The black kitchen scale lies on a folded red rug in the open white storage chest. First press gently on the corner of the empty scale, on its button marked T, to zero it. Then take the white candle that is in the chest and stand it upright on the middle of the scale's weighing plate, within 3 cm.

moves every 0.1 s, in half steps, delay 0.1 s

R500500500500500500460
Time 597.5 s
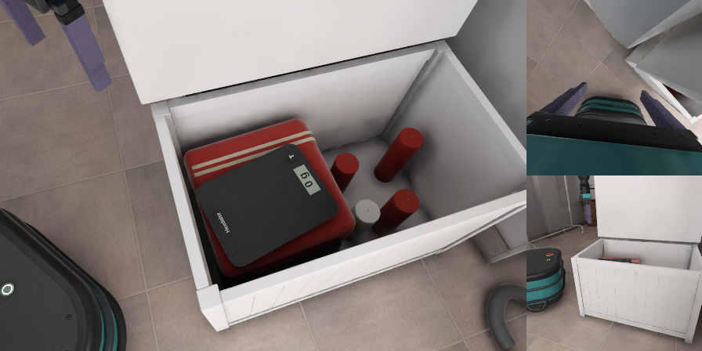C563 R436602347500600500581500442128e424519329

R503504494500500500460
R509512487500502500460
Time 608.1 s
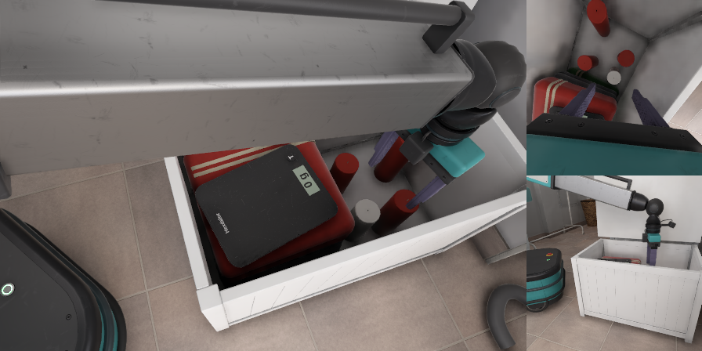C563 R567643323500600500556500417088e545567315

R500544500e500544502
R500546500e500546500
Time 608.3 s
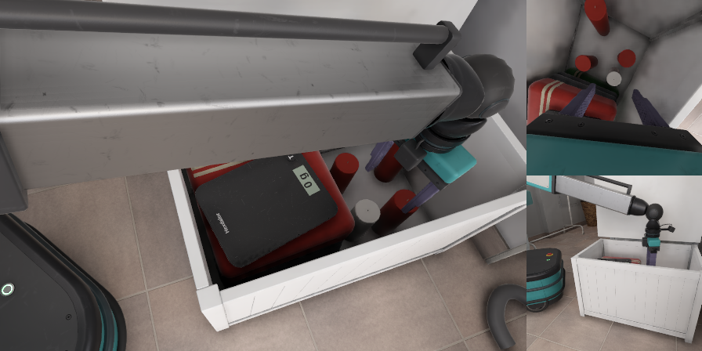C563 R567648323500600500556500417088e545572315

R500546500e500546500
R500542500e500542500
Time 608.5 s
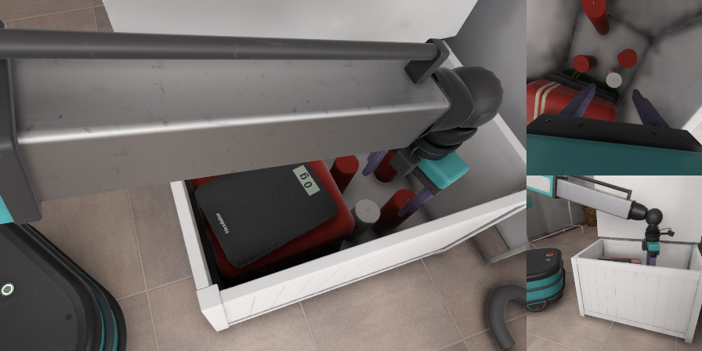C563 R567654323500600500556500417088e545577315

R500538500e500540500
R500540500e500540502
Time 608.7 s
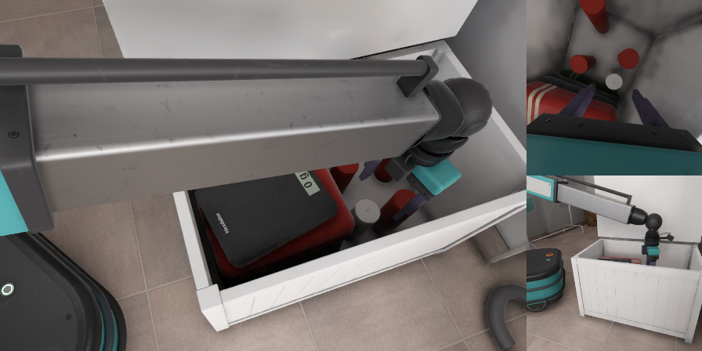C563 R567659323500600500556500417088e545581315

R500536500e500538502
R500526500e500526502
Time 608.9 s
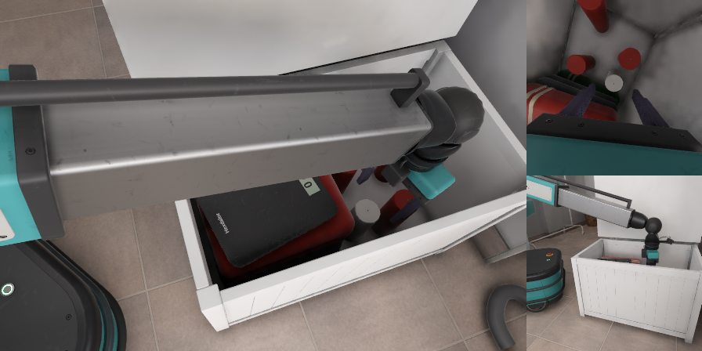C563 R567663323500600500556500417088e545586315

hold
hold
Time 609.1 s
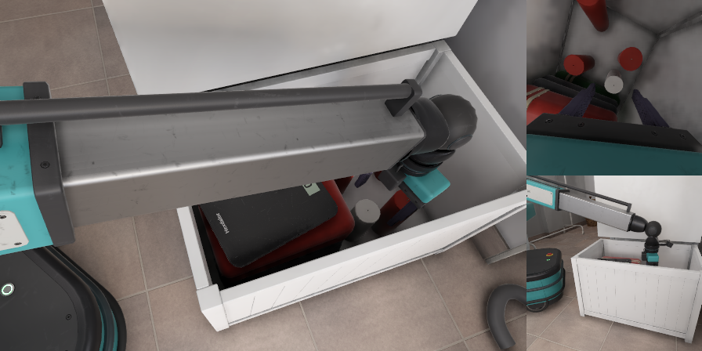C563 R567666323500600500556500417088e545589315

R500502500
hold
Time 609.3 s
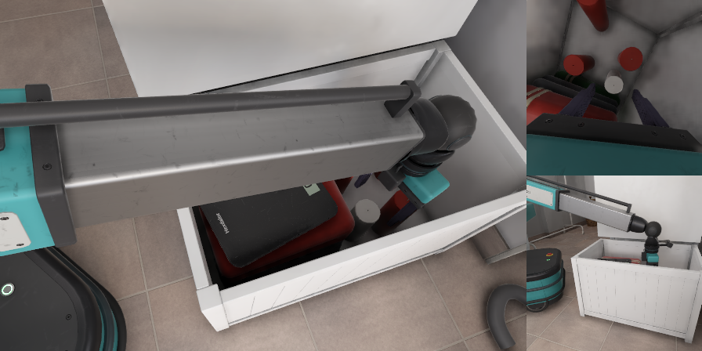C563 R567666323500600500556500417088e545589315

hold
R500510500
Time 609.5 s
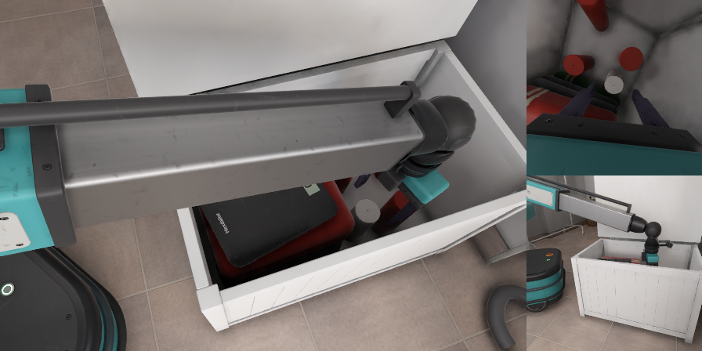C563 R567666323500600500556500417088e545589314

R498524500
R496542500
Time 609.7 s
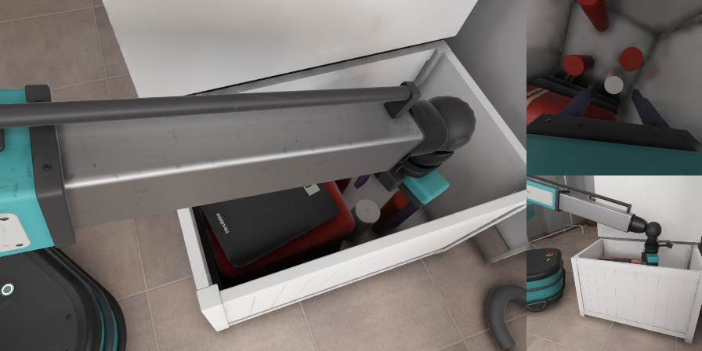C563 R567666323500600500556500417088e545590314

R496556500
R498562500
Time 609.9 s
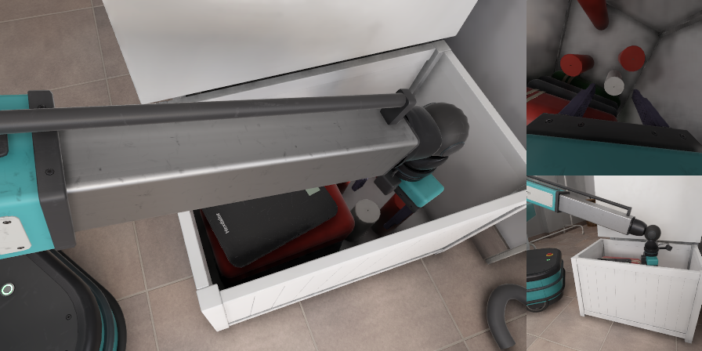C563 R566671323500600500556500417088e544594314

R500562500
R500552500
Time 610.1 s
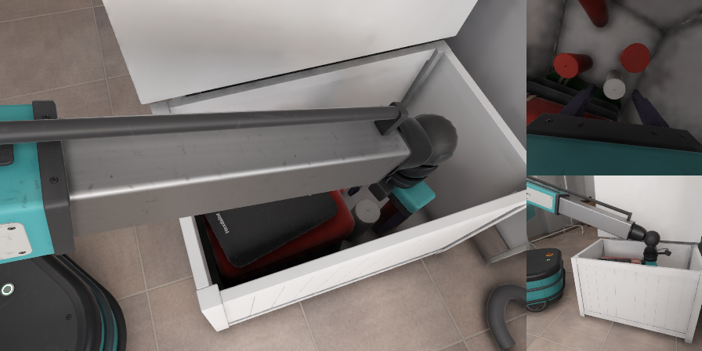C563 R566678323500600500556500417088e544600315

R500544500
R500534500
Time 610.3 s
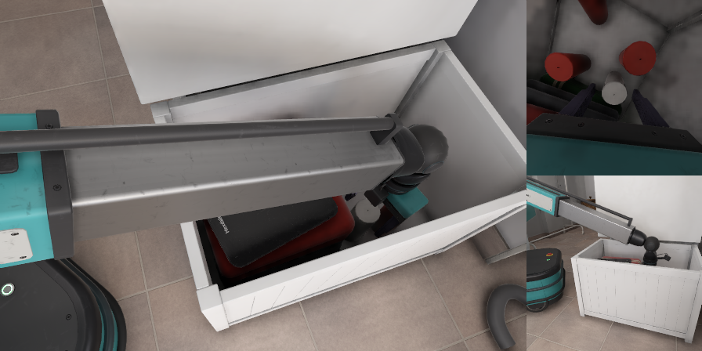C563 R566684323500600500556500417088e545605315

R500526500
R500514500
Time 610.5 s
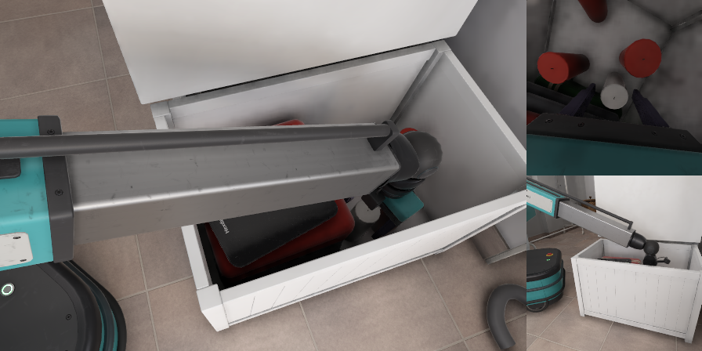C563 R566687323500600500556500417088e545608315

hold
hold
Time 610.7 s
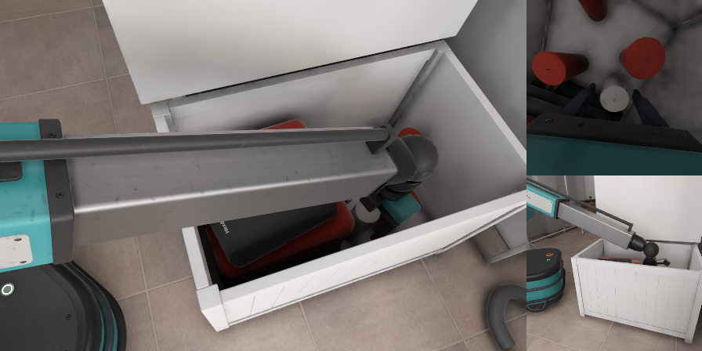C563 R566690323500600500556500417088e545610315

R500500500500500500460
R500500500500500500460
R500500500500500500460
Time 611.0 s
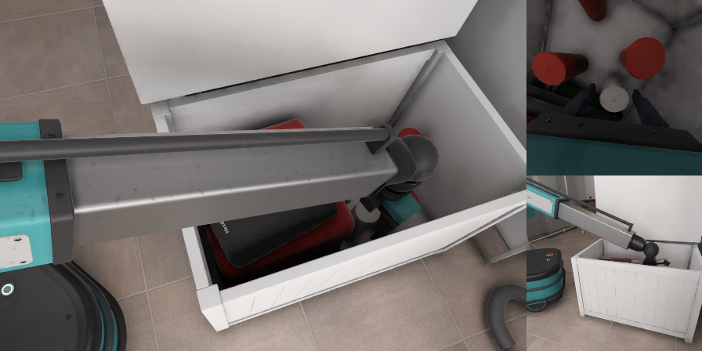C563 R566690323500600500556500417088e545610315

hold
R500500500500500500460
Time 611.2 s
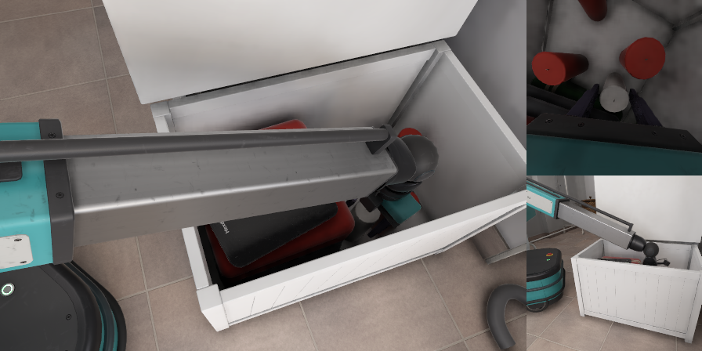C563 R566690323500600500556500417060e545610315

R500500500500500500460
R500498500500500500490
R500488500500500500490
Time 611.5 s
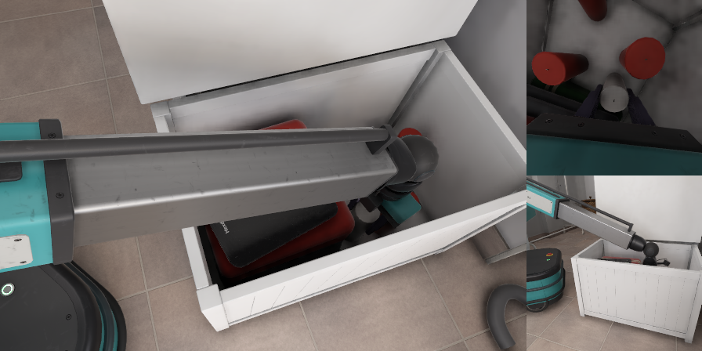C563 R566690323500600500556500417055e545610315

R500470500500500500490
R500444500
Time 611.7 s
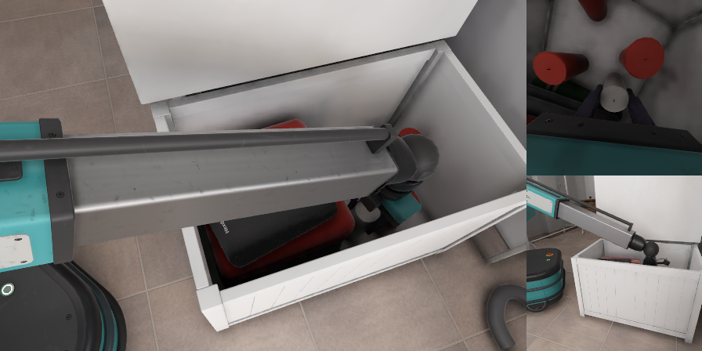C563 R566689323500600500556500417055e545610315

R500420500
R500402500
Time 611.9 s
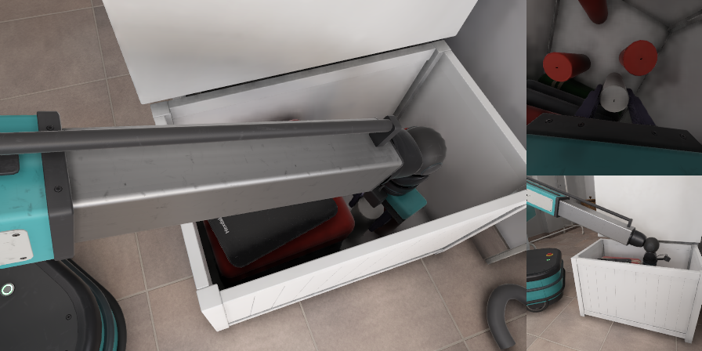C563 R566682323500600500556500417055e545605315

R500394500
R500392500
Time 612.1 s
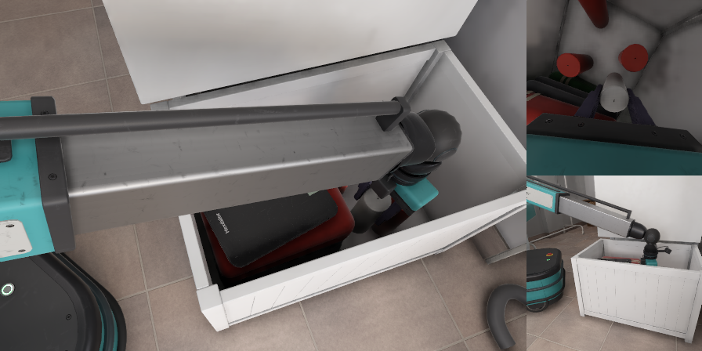C563 R566671323500600500556500417055e544596314

R500392500
R500394500
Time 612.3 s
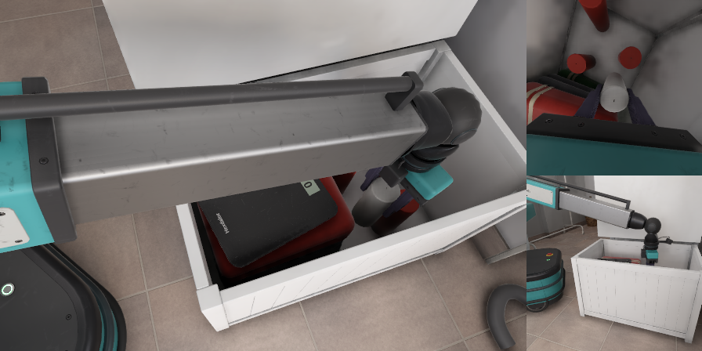C563 R566662323500600500556500417055e544585314

R500394500
R494396499
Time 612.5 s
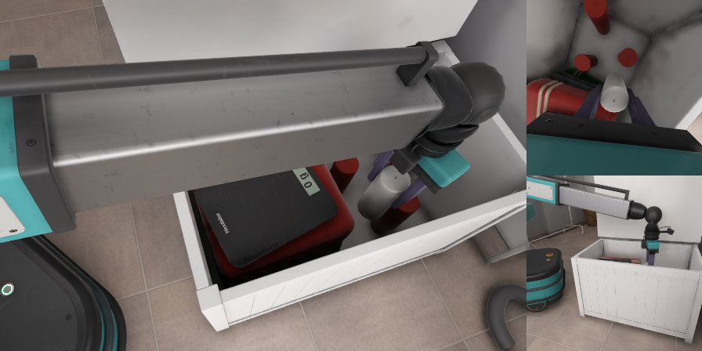C563 R566648323500600500556500417055e543575314

R486398499
R476406498
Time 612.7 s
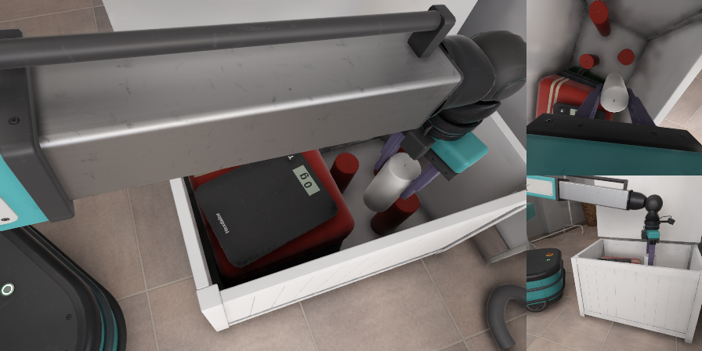C563 R565636323500600500556500417055e543565314

R468418495
R472442496
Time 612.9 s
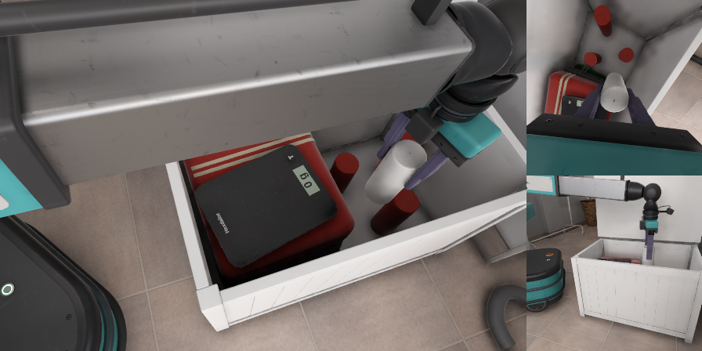C563 R562627322500600500556500417055e540556314

R480464498
R492484499
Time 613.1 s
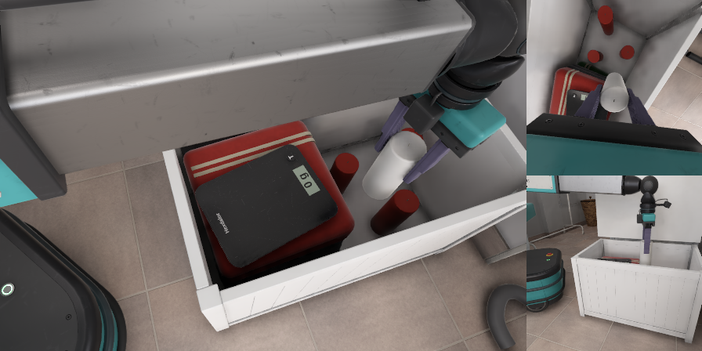C563 R560622322500600500556500417055e537550313

hold
hold
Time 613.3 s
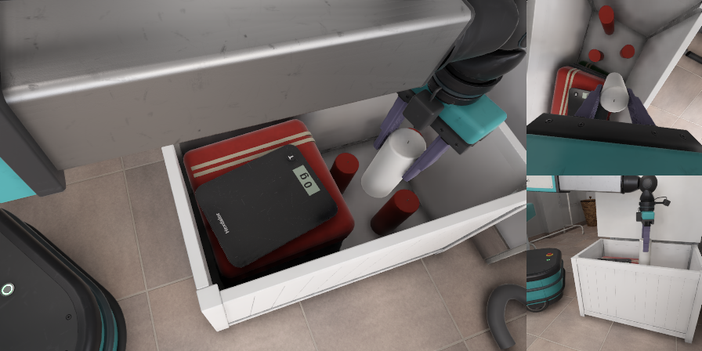C563 R559620322500600500556500417055e536548313

R500498500
R498498500
R484498499
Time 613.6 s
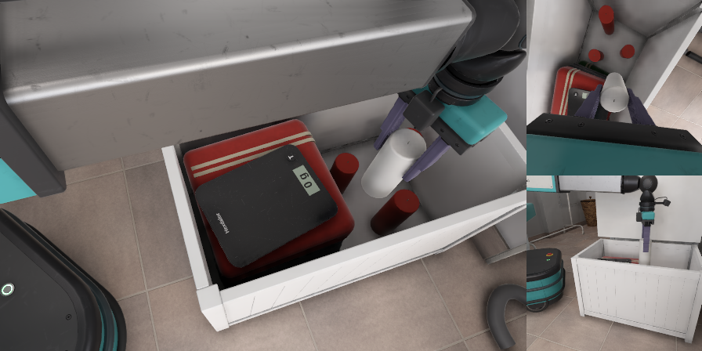C563 R559620322500600500556500417055e536548313

R468498497
R446498495
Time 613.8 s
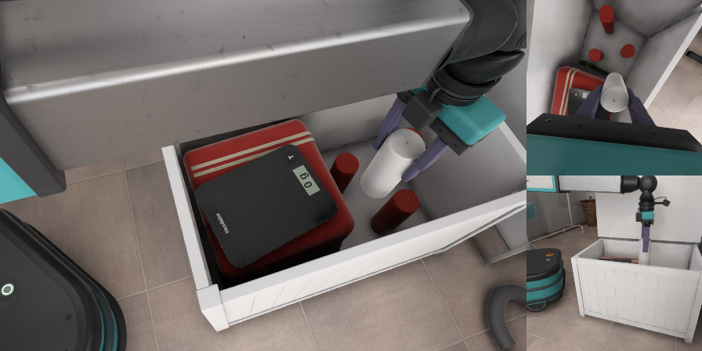C563 R559620322500600500556500417055e535548313

R426498491
R413498490
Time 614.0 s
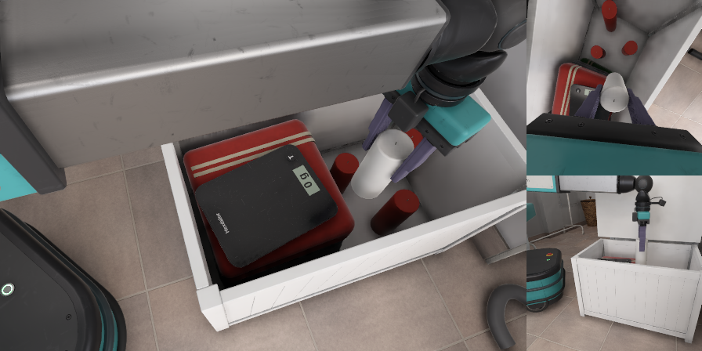C563 R552620321500600500556500417055e529548312

R406496492
R402496491
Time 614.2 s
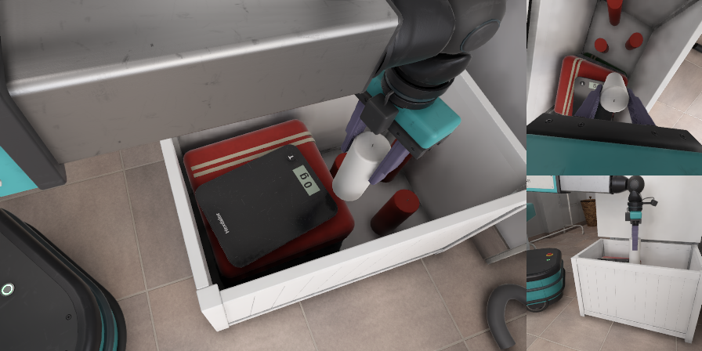C563 R543620320500600500556500417055e520548310

R403498489
R403500489
